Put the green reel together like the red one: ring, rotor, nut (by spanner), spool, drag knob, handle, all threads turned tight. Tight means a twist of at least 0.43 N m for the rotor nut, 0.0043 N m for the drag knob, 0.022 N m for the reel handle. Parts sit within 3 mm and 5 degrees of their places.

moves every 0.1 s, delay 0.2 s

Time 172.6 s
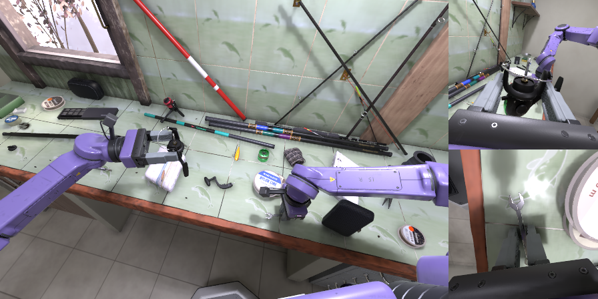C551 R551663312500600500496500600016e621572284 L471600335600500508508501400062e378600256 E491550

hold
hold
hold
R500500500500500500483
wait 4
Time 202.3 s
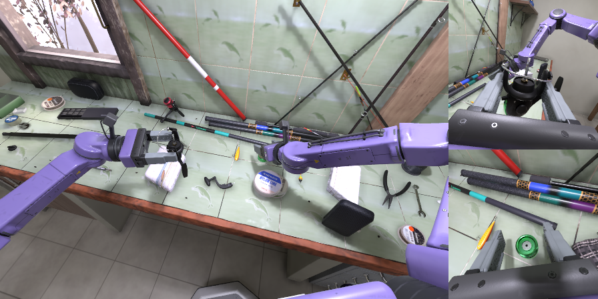C551 R540647375478563574596501528064e606558298 L470600335600501506506501400062e378599256 E491550

R500516500
R500509500
R500504499
hold
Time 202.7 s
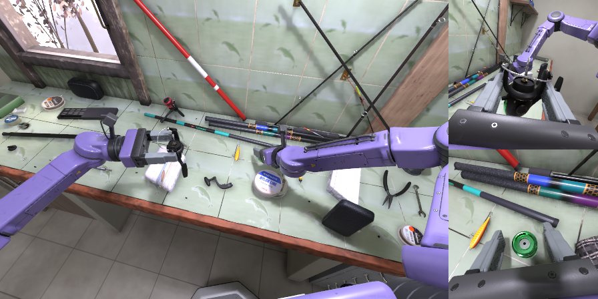C551 R540653375478563574596500528064e604562300 L470600335600501506506501400062e379599256 E491550

R500500500500500500494
R500500500
R500500500500500500494
hold
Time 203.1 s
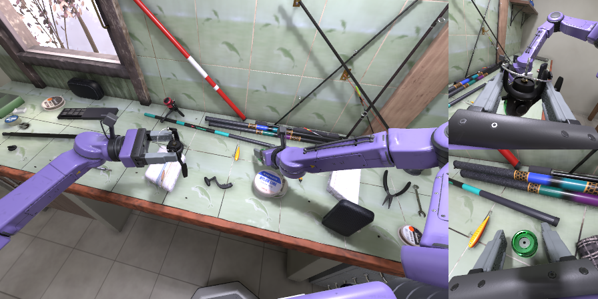C551 R540654376478563574596500528058e604563300 L470600335600501506506501400062e379599256 E491550

R500500500501500500494
hold
R500500500500500500494
hold
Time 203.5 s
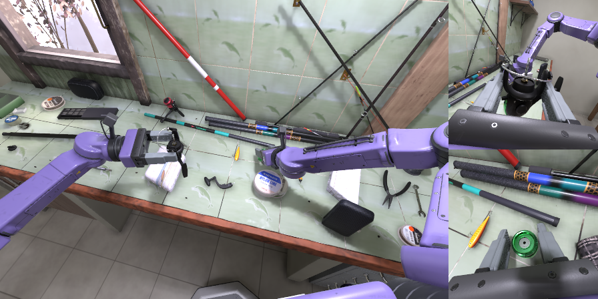C551 R540654376478563575596500528046e604563300 L470600335600501506506501400062e379599256 E491550

R500499499500500500494
hold
hold
R500500500
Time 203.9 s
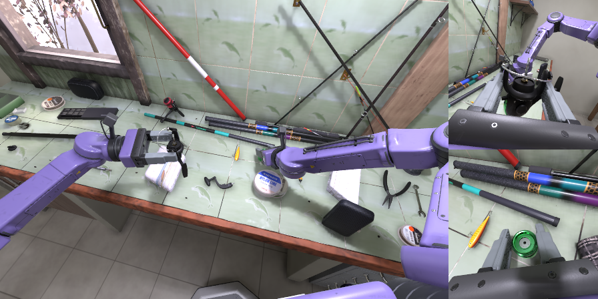C551 R540654375478563575596500528041e604563300 L470600335600501506506501400062e379599256 E491550

hold
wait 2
R500484500 L501498501499499499500
R499468499500499500500 L501497503497498498500
R496451498499497500500 L501497502498498498500
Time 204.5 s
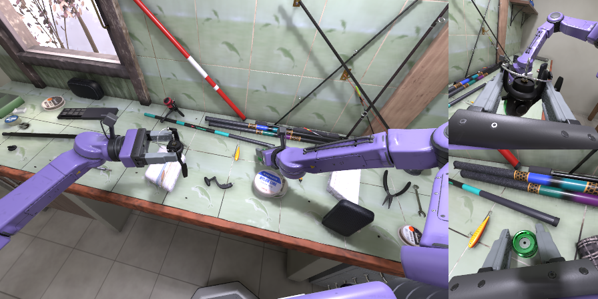C551 R540654375478563575596500528040e604563300 L470600335600501506506501400062e379599256 E491550

R491444495499495500500
R482442491499494499500 L500499500500499499500
R474445486499494499500e490457487
R465451482499494499500e484459491
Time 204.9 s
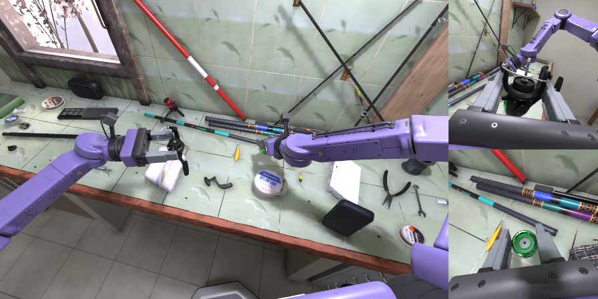C551 R538637375475563573595500532040e606553296 L471599336600500508508499400062e379600256 E491550

R459455479500494500500e480463493
R455459477500494500500
R455461476500494500500
R454462476499493500500
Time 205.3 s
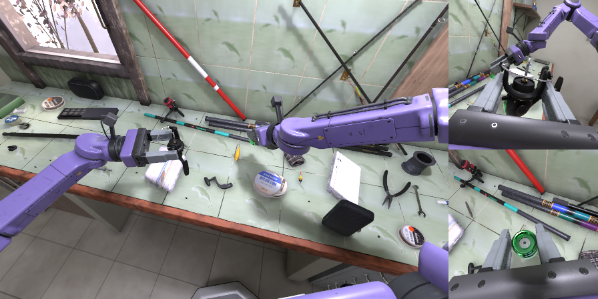C551 R525619368470564571592500539040e602539292 L471600336600499508508499400062e379600256 E491550

R454462476500493500500
R454462476500493500500
R454462475500494500500
R454462476500494500500
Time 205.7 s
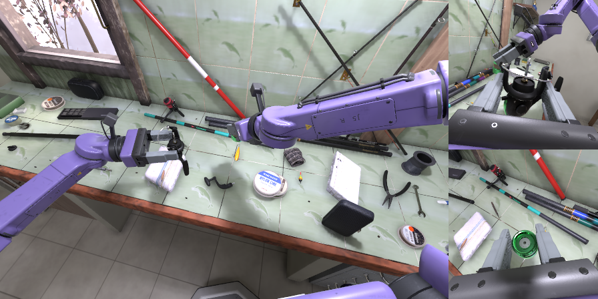C551 R508605359465564568589499546040e593527289 L471600336600499508508499400062e379600256 E491550

R454462476500493501500
R454462476500493501500e476481488
R454462476500493501500
R454464475501494501500
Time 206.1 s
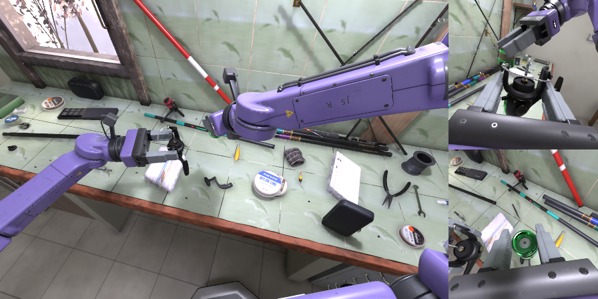C551 R492591351459564565585500553040e584519286 L471600336600499508508499400062e379600256 E491550

R455466476501494501500
R459478478501494501500
R466491482500495500500
R478506489
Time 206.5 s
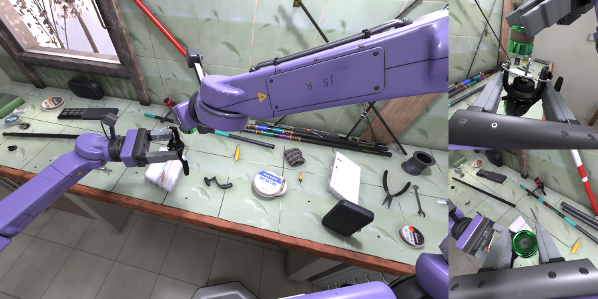C551 R475578342454563562580500559040e575514282 L471600336600499508508499400062e379600256 E491550

R490514495
R498513498
R501507499
hold
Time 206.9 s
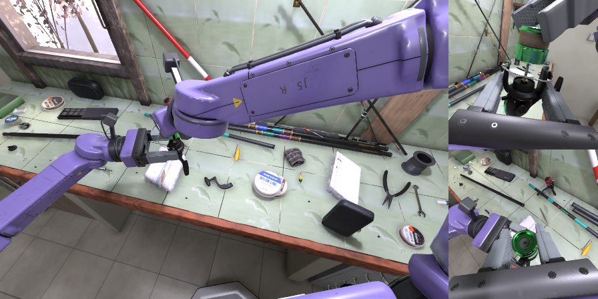C551 R467580338452564561578500562040e568513283 L471600336600499508508499400062e379600256 E491550

hold
hold
hold
R499501501501500501500
R499503502
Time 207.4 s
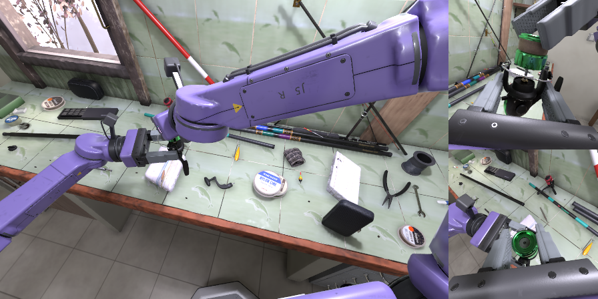C551 R467581338452563561578500562040e568513284 L471600336600499508508499400062e379600256 E491550

R499505501
R500505500
R500506500
R500506500e496500499
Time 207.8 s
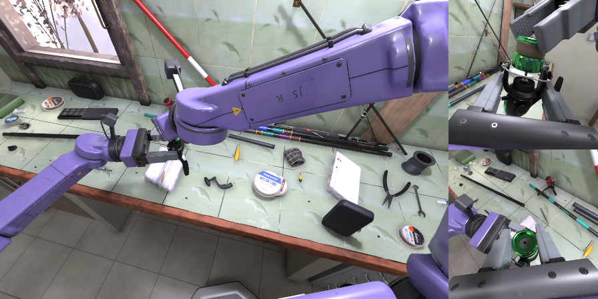C551 R467582339451562561578500562040e567513284 L471600336600499508508499400062e379600256 E491550

R500507500
R500499499 L500498500
hold
L500498500
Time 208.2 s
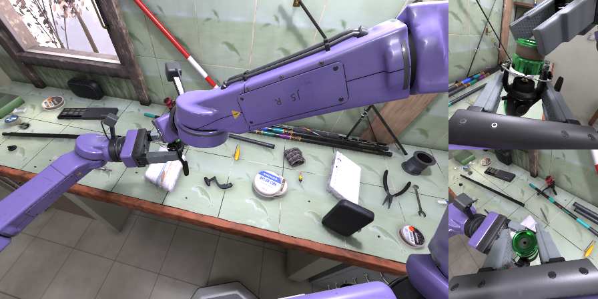C551 R467583339451562561578500562041e567513284 L471600336600500508508499400062e379600256 E491550

hold
hold
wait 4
R501500499
R501500500
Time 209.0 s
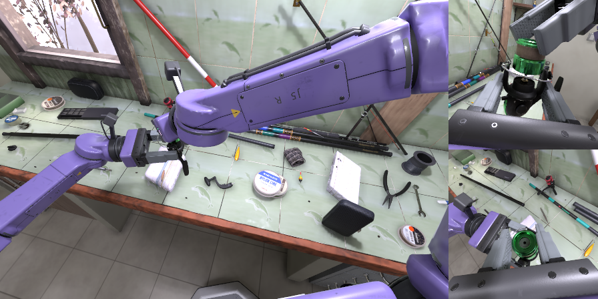C551 R467583338451563561578500562040e567513284 L471600336600499508508499400062e379600256 E491550

hold
R500500501
hold
R499500500
hold
R499500499
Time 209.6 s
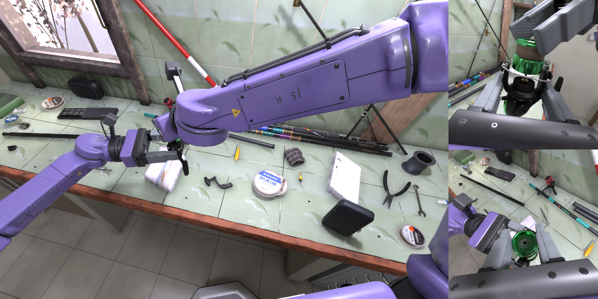C551 R467583339452563561578500562040e567513284 L470600336600499508508499400062e379600256 E491550

hold
hold
R500500500
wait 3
R500500499
hold
R501500498
hold
R502500499
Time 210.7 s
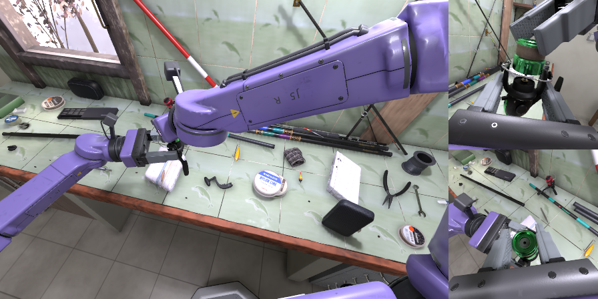C551 R466583338452562561578500562040e566513284 L470600336600499508508499400062e379600256 E491550

hold
R501501500
hold
hold
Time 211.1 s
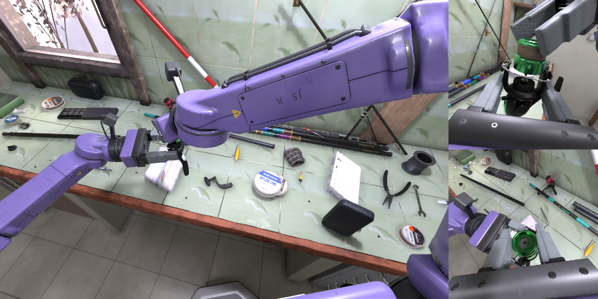C551 R467583338451562561578500562040e567513284 L471600336600499508508499400062e379600256 E491550

R500498500
R500497500
R500496500
hold
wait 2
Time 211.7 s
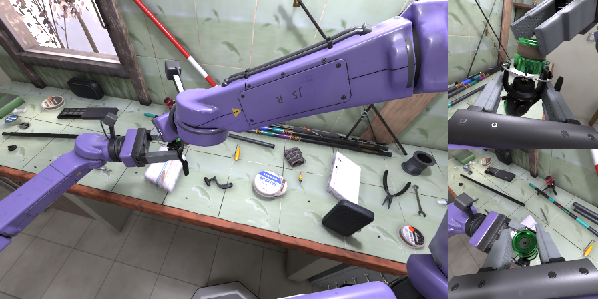C551 R467582338452563561578500562040e567513283 L471600336600499508508499400062e379600256 E491550

R500500500
R500501501
hold
hold
hold
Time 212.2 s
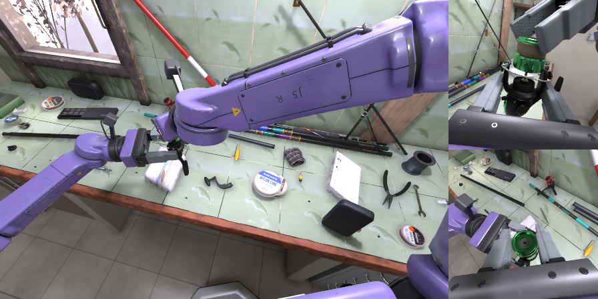C551 R467582338452563561578500562040e567513283 L471600336600499508508499400062e379600256 E491550

hold
R500500499
R500501499
hold
R500502500
R500502500
R500502500
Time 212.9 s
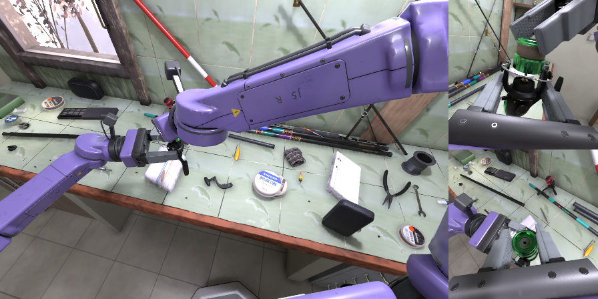C551 R467583338451562561578500562040e567513284 L471600336600499508508499400062e379600256 E491550

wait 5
R500501500
R500501501
R501501500
R501501499
hold
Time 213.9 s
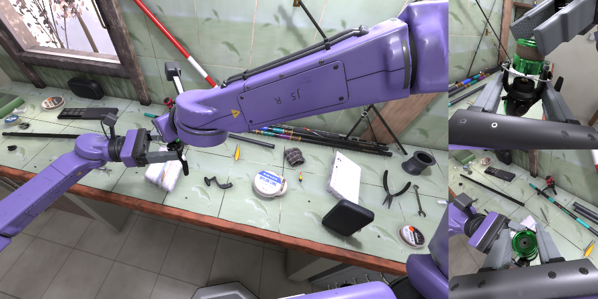C551 R467583339451562561578500562040e567513284 L470600336600500508508499400062e379600256 E491550

R500501498
R499501498
R498502499
R498501500
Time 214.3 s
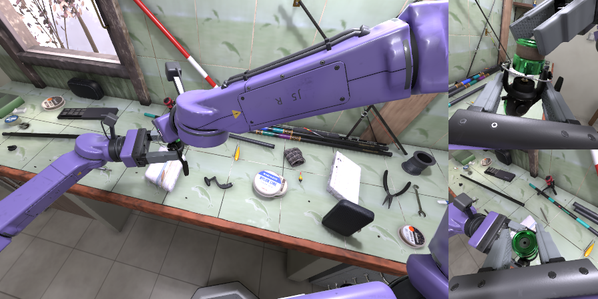C551 R467583338451562561578500562040e567513284 L471600336600500508508499400062e379600256 E491550

R499501501
R500501502
hold
R501501502
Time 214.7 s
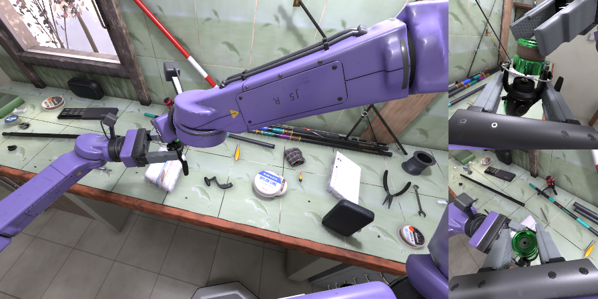C551 R466583338452562561578500562040e566513284 L470600336600499508508499400062e379600256 E491550

R502501502
hold
R503501500
hold
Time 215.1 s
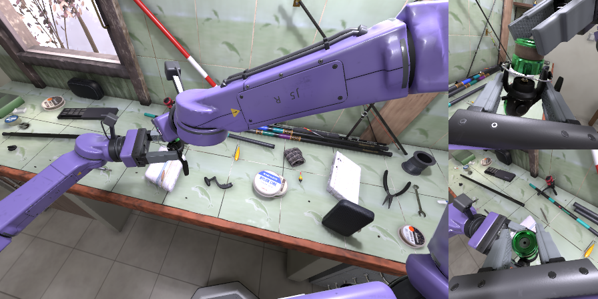C551 R467583339451562561578500562040e567513284 L471600336600500508508499400062e379600256 E491550

R502501499
R501501498
R501501497
hold
